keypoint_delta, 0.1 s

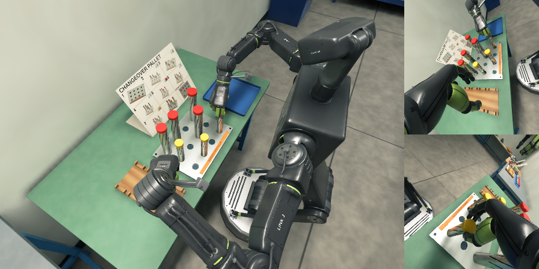R 87 810 663, 0 100 -1, -28 -1 -96, 31, tips 15 21 124, 24 67 125, 6 67 125, -10 43 56, -22 42 51. L -89 642 267, 0 100 1, 2 1 -100, 52, tips 15 -14 124, 24 -80 125, 6 -80 125, -10 -40 66, -22 -39 59. Base. Camera 977, 0 83 56, 100 0 0

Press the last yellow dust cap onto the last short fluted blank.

R500499500501499506497499493t500496500i500507500m500506500r500500500l500500500 L500500500500499496500499505t500500499i500500500m501500501r500500500l500500500 B500500500
